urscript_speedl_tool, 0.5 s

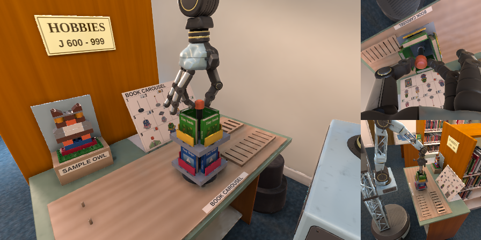R 53 198 545, 1 100 0, -97 1 -26, 26, tips 0 -26 176, 30 95 177, 0 24 178, -30 103 173. Camera 499, -2 43 90, 100 5 0

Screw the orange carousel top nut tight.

speedl(in_tool([0.001, 0.000, 0.002, 0.00, 0.00, 0.34]), a=5)
rq_move(236)
set_thumb([0.000, 0.000, 0.000])
set_index([0.000, 0.000, 0.000])
set_middle([0.000, 0.000, 0.000])
set_ring([0.000, 0.000, 0.000])
